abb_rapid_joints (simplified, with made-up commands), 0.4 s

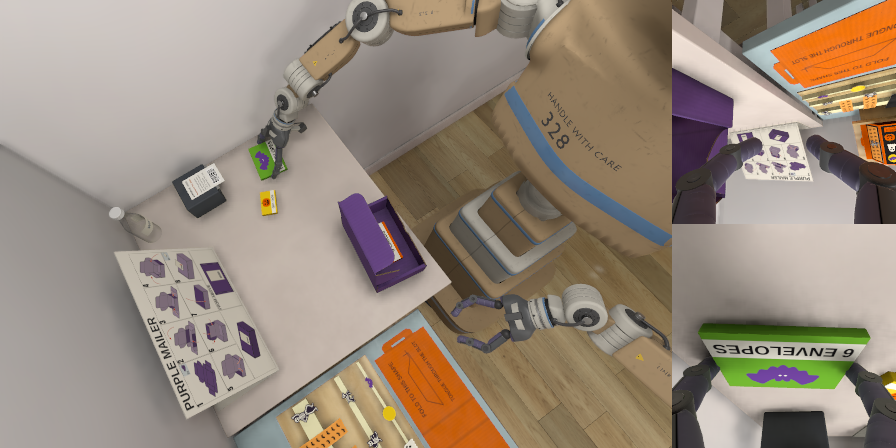R joints 76 48 -118 46 -22 7 23, 551 -558 16, 51 -8 -86, 16 99 0, 114, tips 0 -67 147, 0 64 148. L joints 63 43 -121 128 43 -58 -37, 408 134 121, 76 -37 -54, 44 90 1, 40, tips 0 29 146, 0 -28 147. Torso joints 505. Base. Camera 619 66 971, -12 -32 -94, -84 54 -7
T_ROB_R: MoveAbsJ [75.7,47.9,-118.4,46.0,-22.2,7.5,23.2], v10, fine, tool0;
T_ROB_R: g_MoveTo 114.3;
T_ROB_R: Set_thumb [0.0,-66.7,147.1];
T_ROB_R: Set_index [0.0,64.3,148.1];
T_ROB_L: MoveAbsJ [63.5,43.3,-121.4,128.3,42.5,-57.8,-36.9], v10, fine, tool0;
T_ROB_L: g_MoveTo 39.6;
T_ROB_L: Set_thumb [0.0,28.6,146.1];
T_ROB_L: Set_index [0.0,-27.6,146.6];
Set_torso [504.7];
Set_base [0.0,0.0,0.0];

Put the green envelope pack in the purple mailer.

T_ROB_R: MoveAbsJ [79.1,50.5,-118.3,50.8,-24.8,5.7,22.6], v50, fine, tool0;
T_ROB_R: g_MoveTo 98.5;
T_ROB_R: Set_thumb [0.0,-57.6,148.2];
T_ROB_R: Set_index [0.0,51.1,149.9];
T_ROB_L: MoveAbsJ [63.4,43.3,-121.4,128.4,42.6,-57.8,-37.0], v10, fine, tool0;
T_ROB_L: g_MoveTo 39.5;
T_ROB_L: Set_thumb [0.0,28.7,145.6];
T_ROB_L: Set_index [0.0,-27.2,146.5];
